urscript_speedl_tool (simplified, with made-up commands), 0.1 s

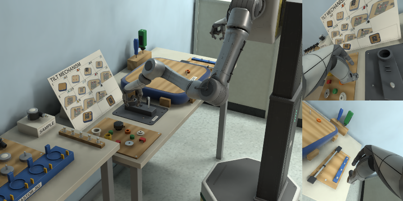R 416 945 2553, 0 100 0, -88 0 48, 7, tips 17 34 123, 18 68 124, 7 47 80, -11 43 71. L -98 1024 1855, 0 100 1, 100 0 0, 18, tips 15 -27 134, 16 -75 135, 7 -47 80, -11 -43 71. Base. Camera 1116, 0 48 88, 100 0 0

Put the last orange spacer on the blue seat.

right: speedl(in_tool([0.000, 0.000, 0.000, 0.00, 0.00, 0.00]), a=5)
right: rq_move(237)
right: set_thumb([0.000, 0.000, 0.000])
right: set_index([0.000, 0.000, 0.000])
right: set_middle([0.000, 0.000, 0.000])
right: set_ring([0.000, 0.000, 0.000])
left: speedl(in_tool([-0.222, -0.048, 0.011, -0.01, 0.02, -0.49]), a=5)
left: rq_move(212)
left: set_thumb([0.000, 0.000, 0.000])
left: set_index([0.000, 0.000, 0.000])
left: set_middle([0.000, 0.000, 0.000])
left: set_ring([0.000, 0.000, 0.000])
set_base([0.000, 0.000, 0.00])
